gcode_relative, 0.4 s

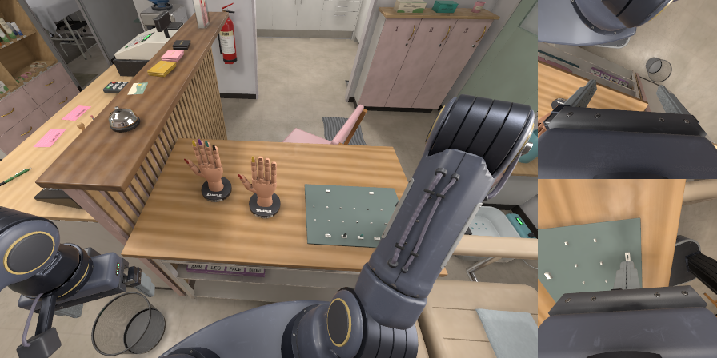R 273 -521 58, 0 0 -100, -94 35 0, 1. L 221 213 292, 0 0 -100, 0 100 0, 110. Camera 46 -22 738, 63 -18 -76, -27 -96 0

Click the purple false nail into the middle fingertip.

T1 G91 G1 X40.7 Y62.1 Z72.1 A-0.1 B-0.1 C0.5 S0.0
T2 G91 G1 X-0.3 Y0.5 Z0.0
